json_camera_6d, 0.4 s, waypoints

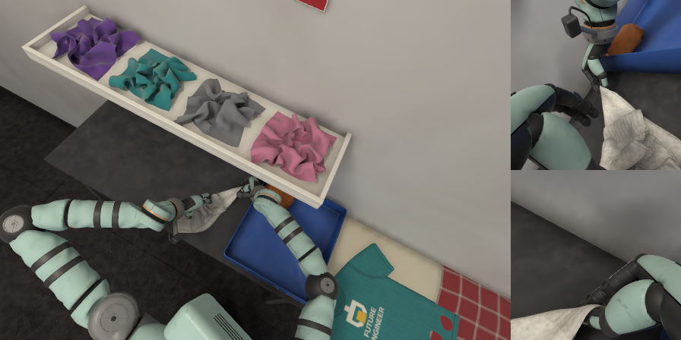R -55 69 1039, -63 28 73, 27 -80 54, 0, tips 11 37 104, 19 41 105, 5 37 103. L -186 130 913, 2 34 94, -76 62 -21, 70, tips 13 2 104, 18 -81 105, 3 -81 105. Base. Camera 1776, 12 -45 -89
{"right": {"position": [-0.055, 0.069, 1.039], "rotation": [-0.731, -0.534, -0.425, 0.268, -0.797, 0.541], "gripper": 0.000, "thumb": [0.011, 0.037, 0.104], "index": [0.019, 0.041, 0.105], "middle": [0.005, 0.037, 0.103]}, "left": {"position": [-0.186, 0.130, 0.913], "rotation": [0.651, 0.711, -0.268, -0.759, 0.617, -0.208], "gripper": 0.070, "thumb": [0.013, 0.002, 0.104], "index": [0.018, -0.081, 0.105], "middle": [0.003, -0.081, 0.105]}, "base": [0.000, 0.000, 0.000]}

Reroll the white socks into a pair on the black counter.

{"right": {"position": [-0.055, 0.069, 1.039], "rotation": [-0.732, -0.533, -0.425, 0.267, -0.797, 0.541], "gripper": 0.022, "thumb": [0.013, 0.020, 0.105], "index": [0.017, 0.058, 0.104], "middle": [0.004, 0.055, 0.105]}, "left": {"position": [-0.186, 0.130, 0.913], "rotation": [0.651, 0.710, -0.268, -0.759, 0.617, -0.209], "gripper": 0.070, "thumb": [0.013, 0.002, 0.104], "index": [0.018, -0.081, 0.105], "middle": [0.003, -0.081, 0.105]}, "base": [0.000, 0.000, 0.000]}
